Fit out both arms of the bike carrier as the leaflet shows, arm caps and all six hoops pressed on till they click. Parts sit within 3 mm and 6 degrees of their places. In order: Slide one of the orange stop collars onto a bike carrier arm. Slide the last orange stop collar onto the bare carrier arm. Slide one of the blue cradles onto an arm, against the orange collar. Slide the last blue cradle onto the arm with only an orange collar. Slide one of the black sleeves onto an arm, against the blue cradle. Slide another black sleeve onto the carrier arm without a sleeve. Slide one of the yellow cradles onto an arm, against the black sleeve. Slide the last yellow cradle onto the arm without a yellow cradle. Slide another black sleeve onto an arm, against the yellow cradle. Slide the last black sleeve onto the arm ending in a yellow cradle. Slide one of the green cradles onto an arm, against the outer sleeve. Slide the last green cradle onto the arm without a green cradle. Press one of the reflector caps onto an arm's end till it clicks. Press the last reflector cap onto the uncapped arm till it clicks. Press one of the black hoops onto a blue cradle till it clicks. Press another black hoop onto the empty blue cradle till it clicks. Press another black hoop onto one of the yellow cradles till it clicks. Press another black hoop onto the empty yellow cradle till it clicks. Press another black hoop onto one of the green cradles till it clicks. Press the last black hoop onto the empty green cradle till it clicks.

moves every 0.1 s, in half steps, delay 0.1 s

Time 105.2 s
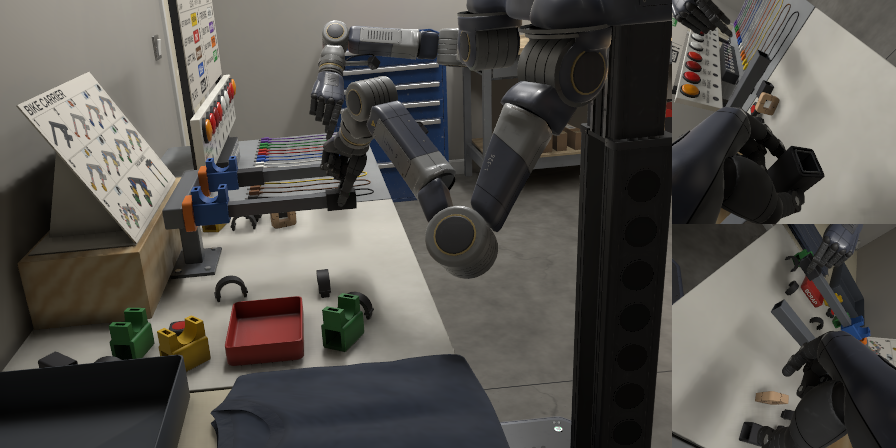C520 R489594662475597499506500400039t515510624i515584626m506544574r490540566l478539559e572555692 L491605567466594498508501400017t515476624i516432625m507455563r490457556l478458551e539600487

L411498493e462466500
L411498493e462464503
L408500493e463466510
L411500493t503484496i501515496
L414498493
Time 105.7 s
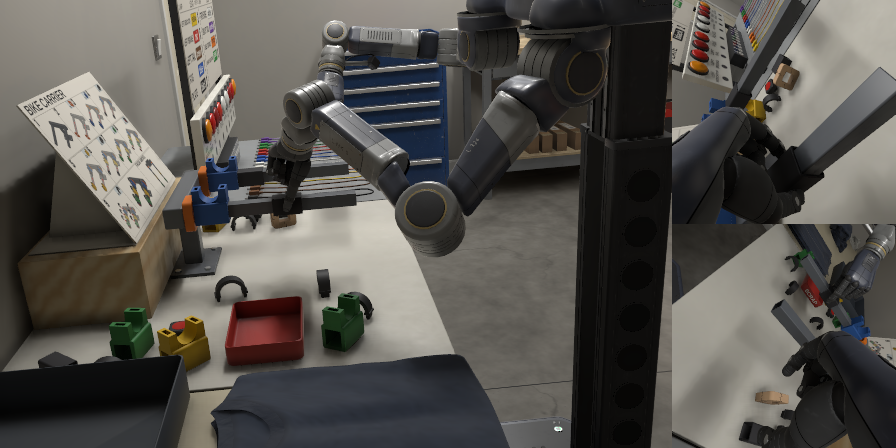C520 R489594662475597499506500400039t515510624i515584626m506544574r490540566l478539559e572555692 L466605565466594498508501400017t515476624i516433625m507455563r490457556l478458551e528590489

L420498493
L439498494
L461498496
L477498496
L487498498
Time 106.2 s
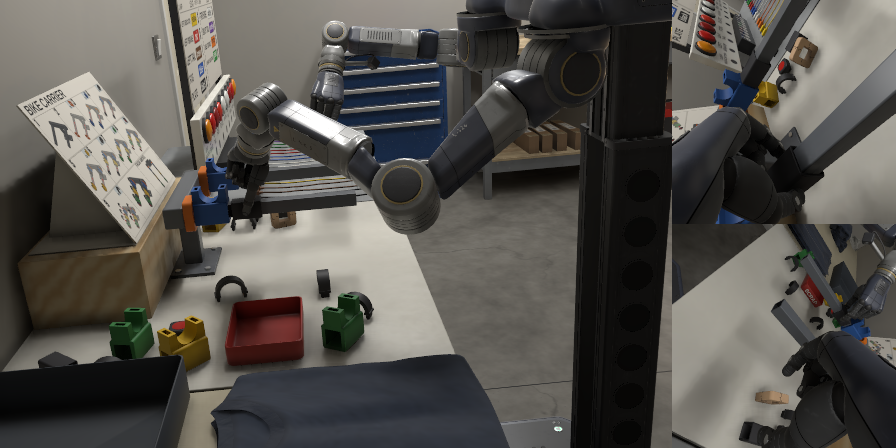C520 R489594662475597499506500400039t515510624i515584626m506544574r490540566l478539559e572555692 L450605564466594498508501400017t515476624i515433625m507455563r490457556l478458551e522584494

L494498497
hold
L499500499
hold
Lt501488497i501511497
L503500497t500496499i500504499
Lt500501500i500499500
L503500497t500502500i500497500
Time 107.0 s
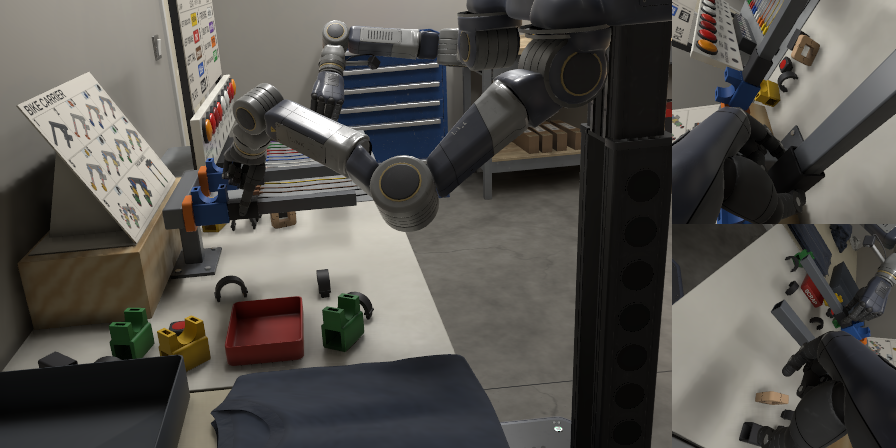C520 R489594662475597499506500400039t515510624i515584626m506544574r490540566l478539559e572555692 L450605564466594499508501400019t515478624i515432625m507455563r490457556l478458551e522584494

Lt500503500i500497500
Lt500504500i500496500
L504498499t500507500i500491500m500501505r500502504l501502502
Li500492500m500500506r500501503l500501503
L503498497m500500506r500502506l500502505
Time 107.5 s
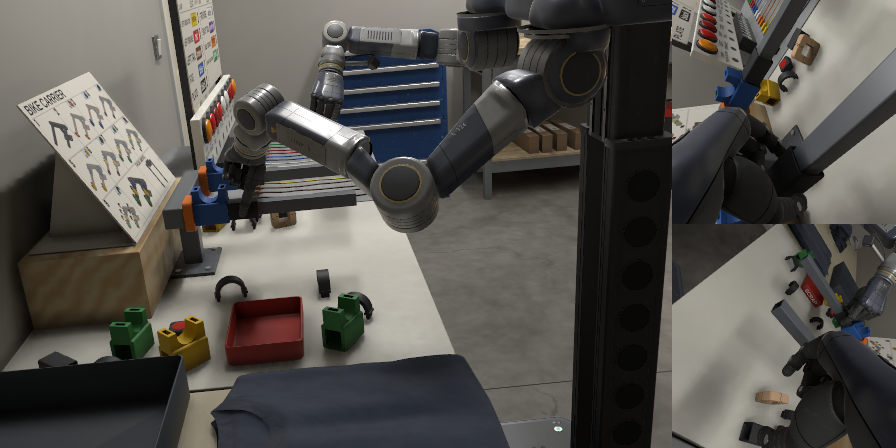C520 R489594662475597499506500400039t515510624i515584626m506544574r490540566l478539559e572555692 L450605564466594499508501400029t515484624i515424625m507456566r490458558l478459552e522584494

Lt500499500i500499500m500500506r500501504l500500504
L506488497t500507500i500493500r500500504l500500502
L511474498i500492500m500500503r500500502l500500502
L512448489500496500500r500500502
L509422478500490500500r500500502e485464484
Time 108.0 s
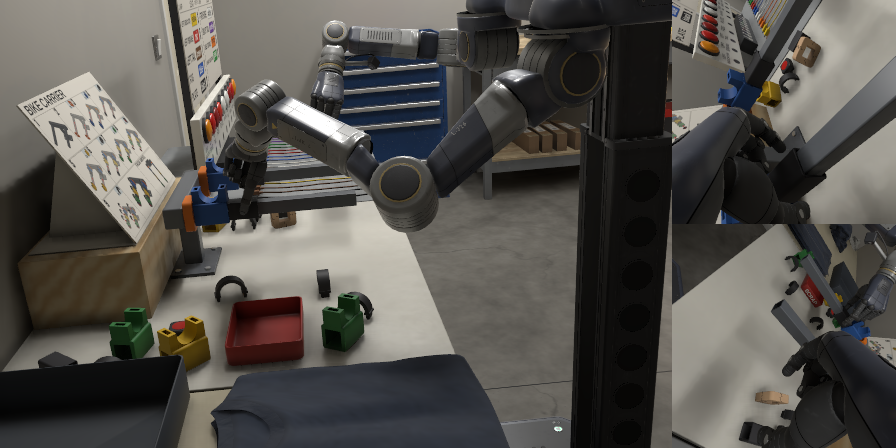C520 R489594662475597499506500400039t515510624i515584626m506544574r490540566l478539559e572555692 L451601564466594498509501400041t515491624i515414625m507456573r490459564l478460557e521582493

L496424455500484497500r500500502l501500501
L480446429502480496500r500501501
L471476410502476496500
L471504401502474496500l500501501
L478526400502474496500
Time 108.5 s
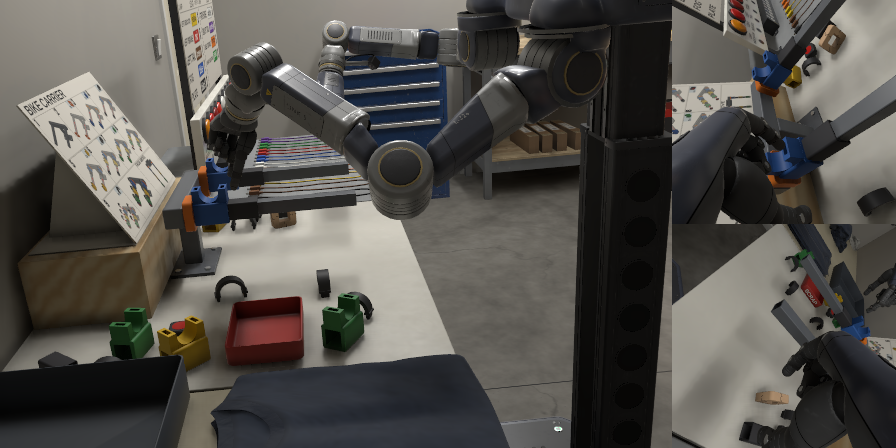C520 R489594662475597499506500400039t515510624i515584626m506544574r490540566l478539559e572555692 L447587547469595493527502404043t515493624i515413625m507456574r490460566l479460559e522577485

L482536402500472497500e528518463
L484540403500472497500
L484544403502472496500
L484546403502472496500
L484546403500474497500
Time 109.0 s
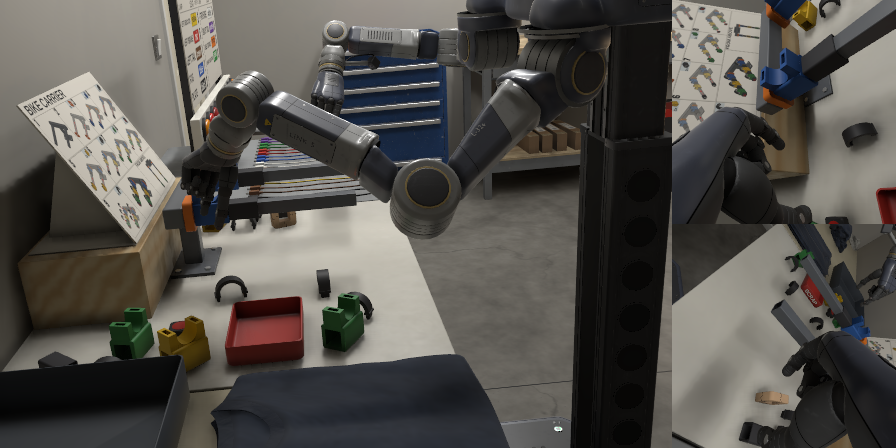C520 R489594662475597499506500400039t515510624i515584626m506544574r490540566l478539559e572555692 L441598520476596487551501414043t515493624i515413625m507456574r490460566l479461559e530582477

L483548406500474497500
L483550409500476497500
L485558416500478497500e516508488
L486566426501480499500e514508492
L488558446500486500500
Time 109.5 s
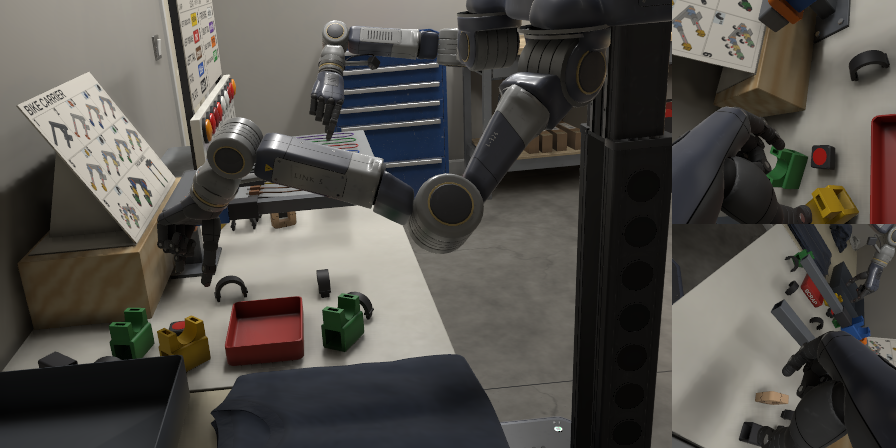C520 R489594662475597499506500400039t515510624i515584626m506544574r490540566l478539559e572555692 L436613495482597483569500428043t515493624i515413625m507456574r490460566l479461559e535586473

L493544469
L498526489
L500510497
hold
hold
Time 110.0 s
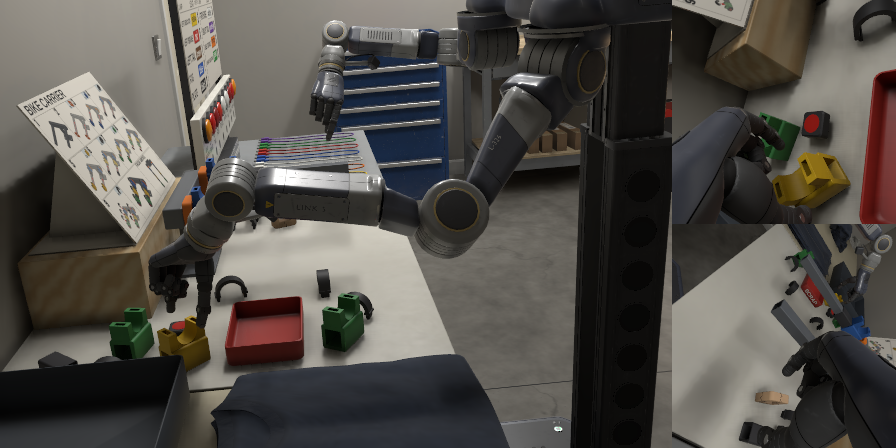C520 R489594662475597499506500400039t515510624i515584626m506544574r490540566l478539559e572555692 L435622489483597482572500431043t515493624i515413625m507456574r490460566l479461559e535587474

hold
hold
L503496500
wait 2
L501500499i500501500
L499508499t500495500i500505500
L499520499
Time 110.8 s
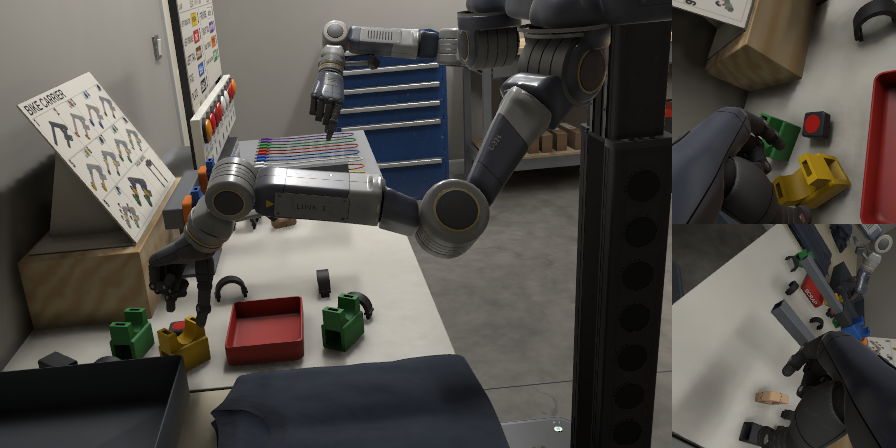C520 R489594662475597499506500400039t515510624i515584626m506544574r490540566l478539559e572555692 L434622489483597482572500431043t515493624i515414625m507456574r490460566l479461559e535587474

L499530496i500505500
L496536493t500496500i500505500
L495538491i500505500
L496536493t500497500i500505500
L497526494t500496500i500505500
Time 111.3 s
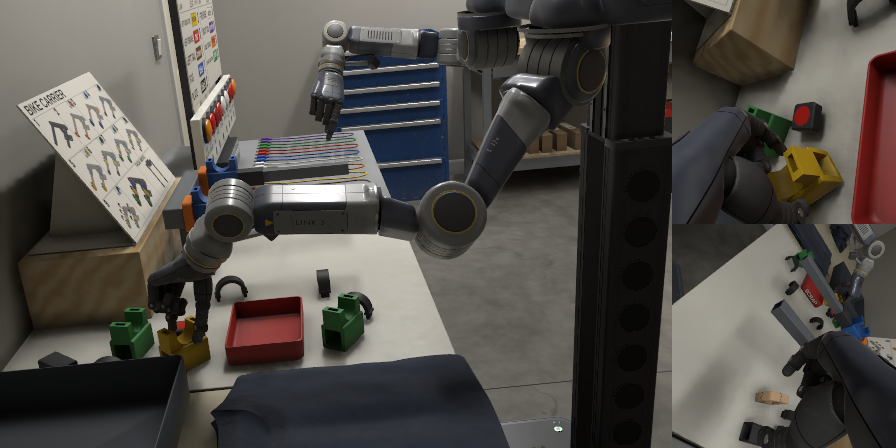C520 R489594662475597499506500400039t515510624i515584626m506544574r490540566l478539559e572555692 L433631488483597482572500431032t515486624i515423625m507456574r490460566l479461559e535589476

L499516496t500496500i500505500
Lt500496500i500505500
Lt500496500i500505500
Lt500499500i500502500
Lt500492499i501508498m500500499r500500499l500499499
Lt501484497i502516496m500500497r500500497l501500497
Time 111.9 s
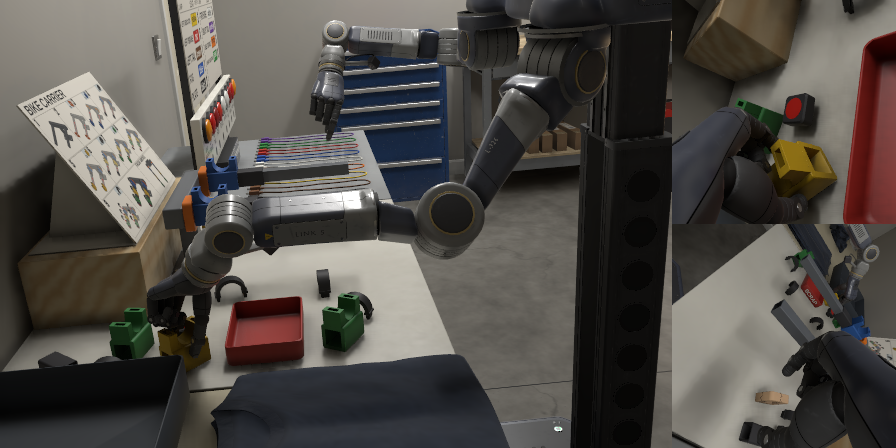C520 R489594662475597499506500400039t515510624i515584626m506544574r490540566l478539559e572555692 L432634487483597482572500431025t515482625i515428626m507456574r490460566l479461559e535589477

Lt502479496i503519495l501499497
L503496500m500500497r500500497
L504484502t501479495i502520494m500500497r500500497l500500498
L508466503m500500497r500500497l500500498
L521444513500504500500m500500497r500500497l500500498
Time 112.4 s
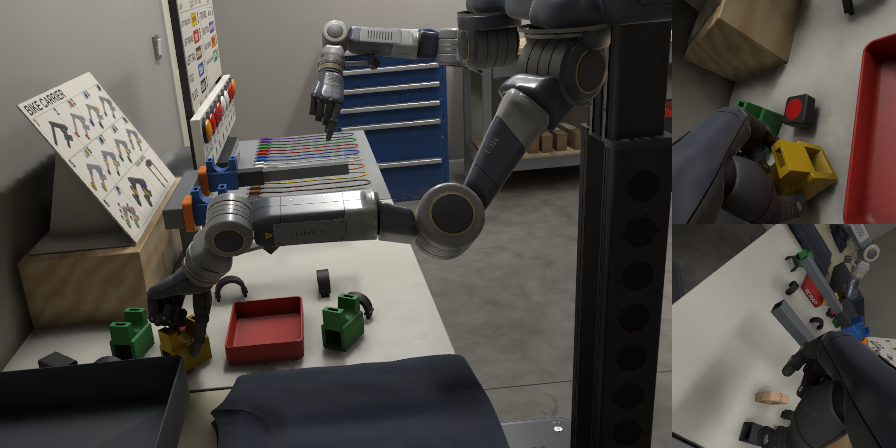C520 R489594662475597499506500400039t515510624i515584626m506544574r490540566l478539559e572555692 L433632488483597482572500431023t515480624i515429625m507456569r491460561l479460555e535589476

L536426527500510500500
L551426543500512500500i503520495m500500497r500499497l500499498e516502479
L561434550501514499500
L569444556501518499500m500500497l500499498
L572452559501518499500m500499498r499499499
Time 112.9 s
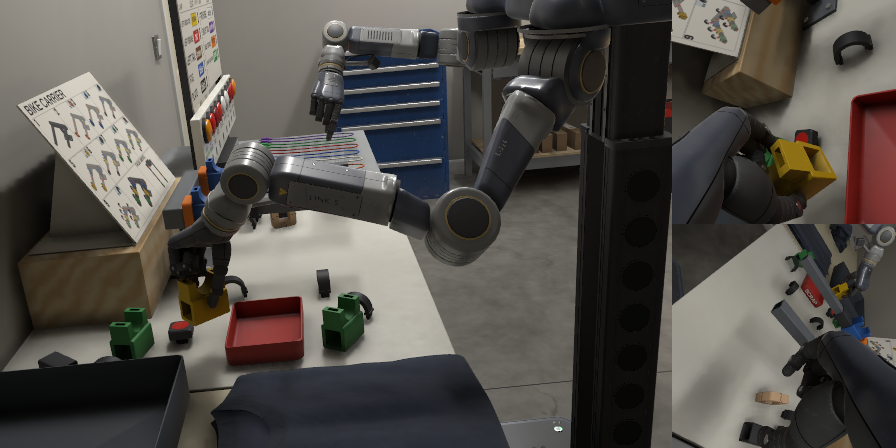C520 R489594662475597499506500400039t515510624i515584626m506544574r490540566l478539559e572555692 L444614498481597484565500424023t515480624i514429625m507456565r491459557l479459552e541591472

L576460561500518497500
L579464561500520497500
L581470561501520499500r500498499l500499499
L584478561501520499500e521516499
L584484561500520500500
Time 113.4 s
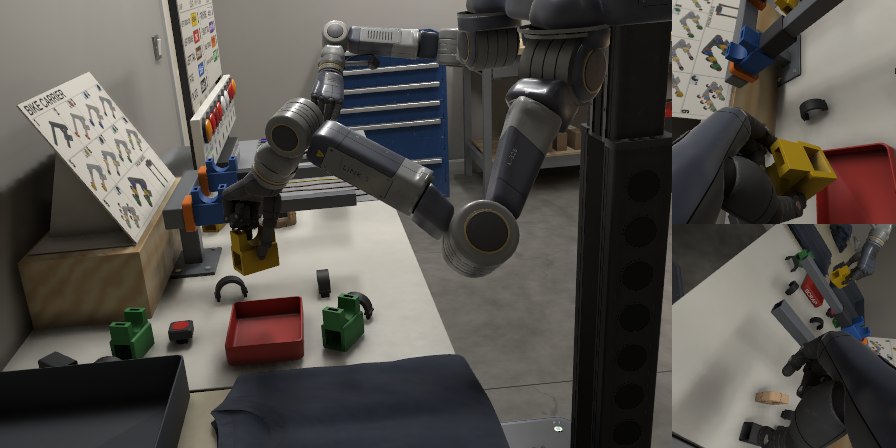C520 R489594662475597499506500400039t515510624i515584626m506544574r490540566l478539559e572555692 L465605515478597488550500413023t515480624i514429625m507455563r490458556l478458551e547596472

L586488562501520499500
L587492561500520497500
L586494560500520497500
L584496561501520499500
L584498564501520499500
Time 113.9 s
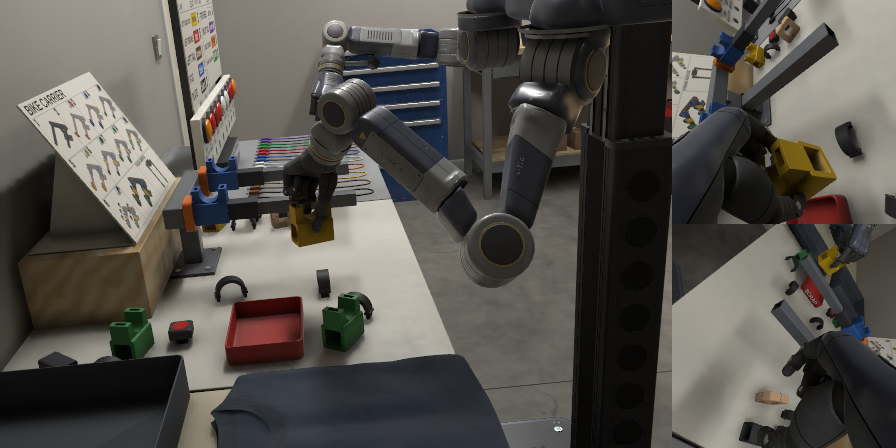C520 R489594662475597499506500400039t515510624i515584626m506544574r490540566l478539559e572555692 L488602532477597491533500406023t515480624i514429625m507455563r490457556l478458551e552602475

L583498565500520500500e504512513
L581498566500520500500e500508514
L578498569501518499500
L574498570501518499500
L571500573500516500500
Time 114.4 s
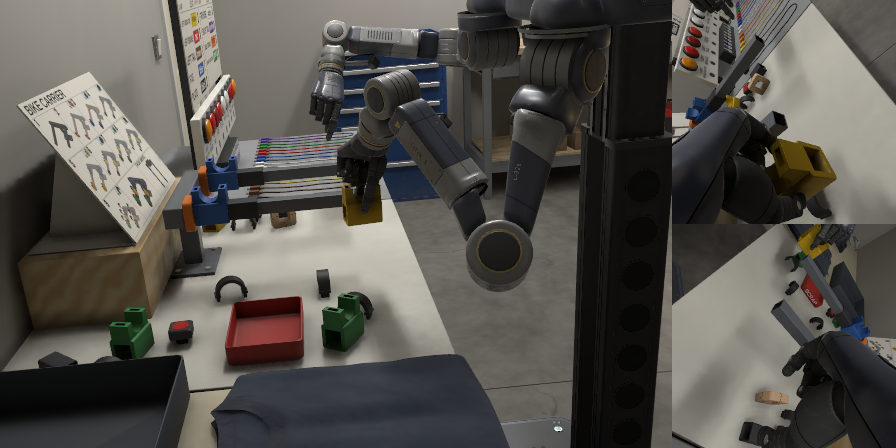C520 R489594662475597499506500400039t515510624i515584626m506544574r490540566l478539559e572555692 L510602551475597496516500401023t515480624i514429625m507455563r490457556l478458551e551605481

L561500574500514500500
L532500566501512499500
L498500551
L476500527
L471498508
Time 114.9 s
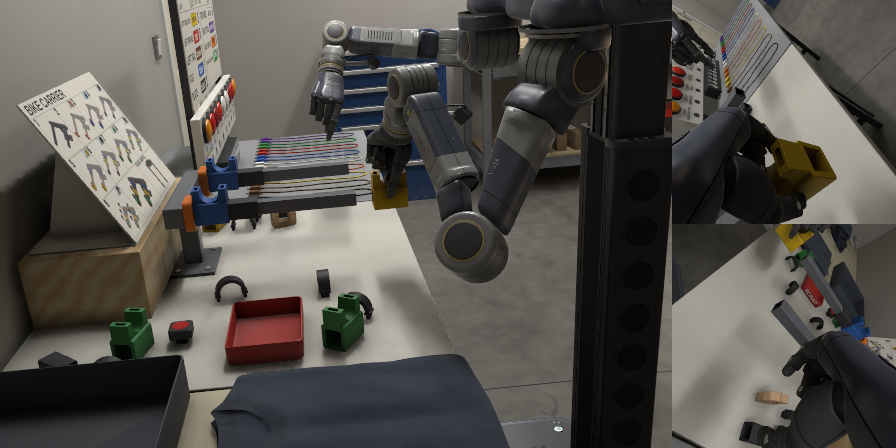C520 R489594662475597499506500400039t515510624i515584626m506544574r490540566l478539559e572555692 L518602568476597498506500400023t515480624i514429625m507455563r490457556l478458551e542603488

L482498498
hold
hold
hold
L500500497500504500500
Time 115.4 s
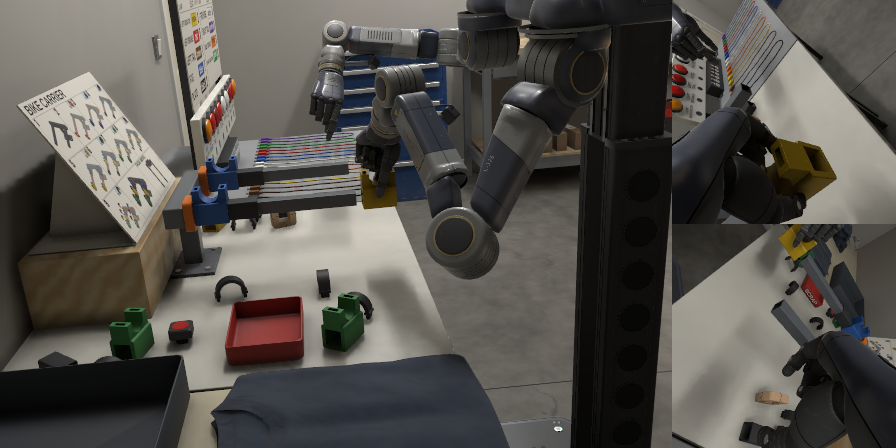C520 R489594662475597499506500400039t515510624i515584626m506544574r490540566l478539559e572555692 L514602569476597499506500400023t515480624i514429625m507455563r490457556l478458551e542602488

L496500496
L492498494
L490498495
L487500495
L486500497
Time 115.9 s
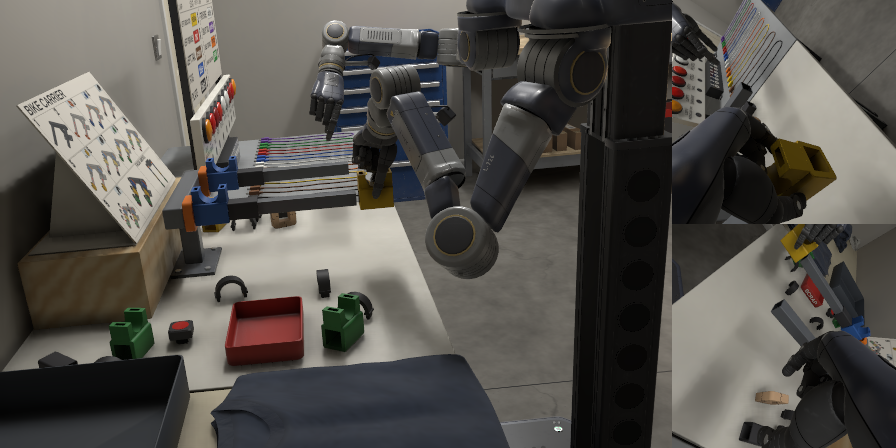C520 R489594662475597499506500400039t515510624i515584626m506544574r490540566l478539559e572555692 L512602568476597499504500400023t515480624i514429625m507455563r490457556l478458551e541602487

L487498498
L492498500
hold
hold
hold
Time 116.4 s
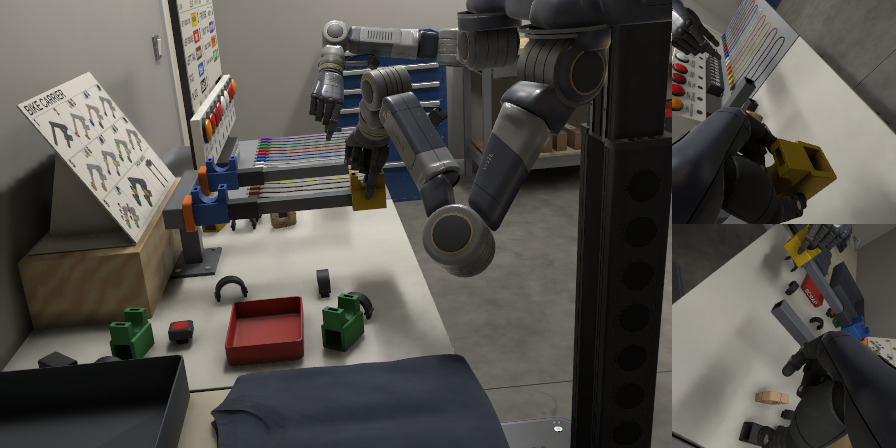C520 R489594662475597499506500400039t515510624i515584626m506544574r490540566l478539559e572555692 L509602568476597499504500400023t515480624i514429625m507455563r490457556l478458551e540601487

L489498497
L472498496
L446498495t500480495
L428500493e472474496
L418500494
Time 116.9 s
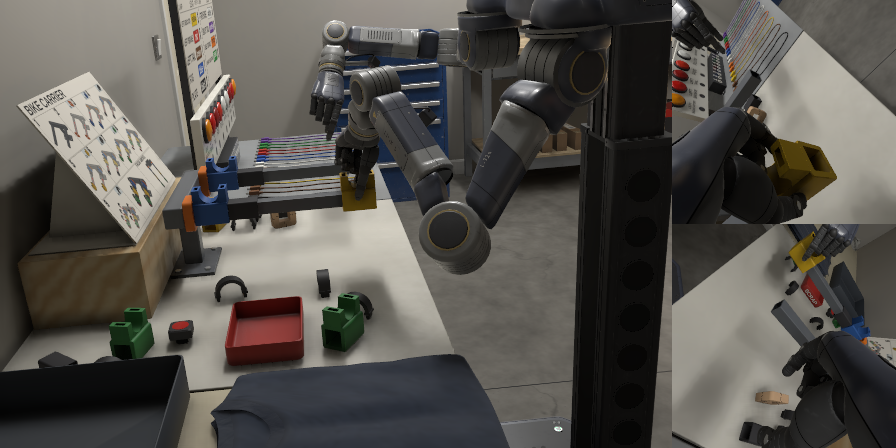C520 R489594662475597499506500400039t515510624i515584626m506544574r490540566l478539559e572555692 L500602567476597499504500400023t515480624i514429625m507455563r490457556l478458551e536597487

L417498493
L417498493
L417498493
L420498493
L427498495
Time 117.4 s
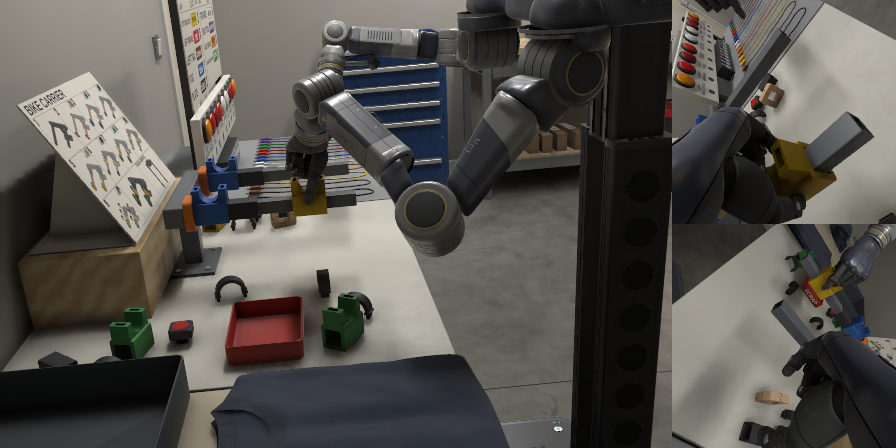C520 R489594662475597499506500400039t515510624i515584626m506544574r490540566l478539559e572555692 L476602566476597499504500400023t514480624i514429625m507455563r490457556l478458551e528589490

L446498495
L468498495
L480498496
L487498498
hold
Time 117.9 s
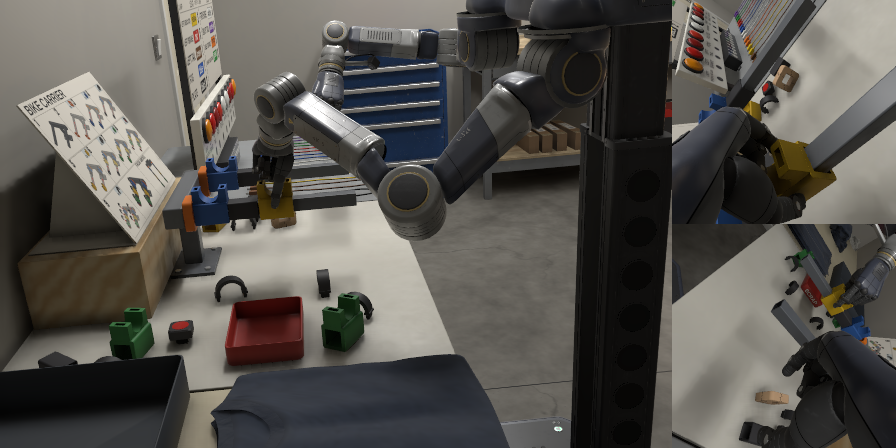C520 R489594662475597499506500400039t515510624i515584626m506544574r490540566l478539559e572555692 L465602565476597499504500400023t514480624i514429625m507455563r490457556l478458551e524586492

hold
hold
L503498497500500500500t500485497i503516496
Lt500495499i501505499
L504498499t500501500i500499500
Lt500502500i499498500
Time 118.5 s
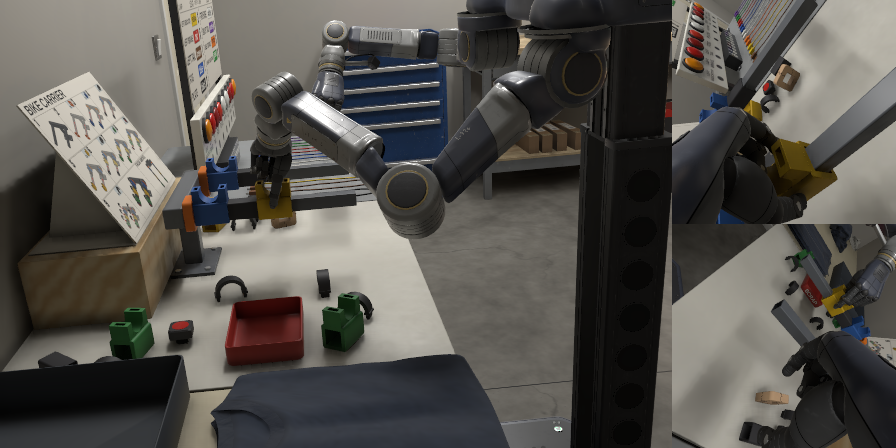C520 R489594662475597499506500400039t515510624i515584626m506544574r490540566l478539559e572555692 L464602565476597499504500400025t515481624i515428625m507455563r490457556l478458551e524586492

Lt500503500i500497500
Lt500504500i500496500
L503500497t500509500i500490500m500501505r500502504l500502504
Lt500506500m500501506r500501504l500501503
L502500496t500503500m500500506r500502507l501502505
